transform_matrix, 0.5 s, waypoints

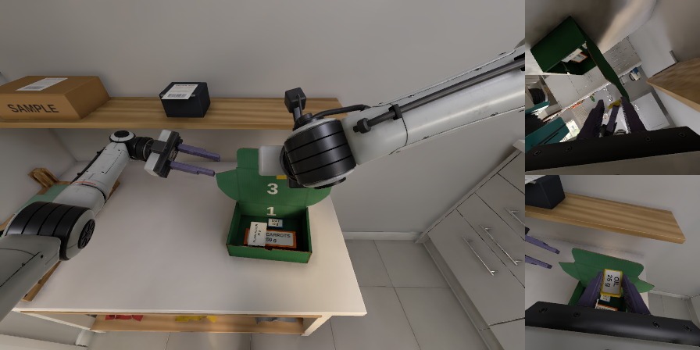R 503 -55 1072, 72 2 -69, 3 -100 0, 44. L 566 142 1018, -16 -97 -16, 90 -21 38, 39. Base. Head 0 44. Camera 152 0 1376, 72 0 -69, 0 -100 0
right matrix: 0.689 0.025 0.724 0.503 0.016 -1.000 0.019 -0.055 0.724 -0.002 -0.689 1.072; gripper: 0.044
left matrix: 0.407 0.899 -0.160 0.566 0.082 -0.210 -0.974 0.142 -0.910 0.383 -0.159 1.018; gripper: 0.039
base: 0.000 0.000 0.000
head: 0.001 0.766

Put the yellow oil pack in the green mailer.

right matrix: 0.691 -0.081 0.718 0.477 -0.056 -0.997 -0.059 -0.058 0.720 0.001 -0.693 0.879; gripper: 0.039
left matrix: 0.032 0.995 -0.099 0.575 0.007 -0.099 -0.995 0.122 -0.999 0.031 -0.010 1.029
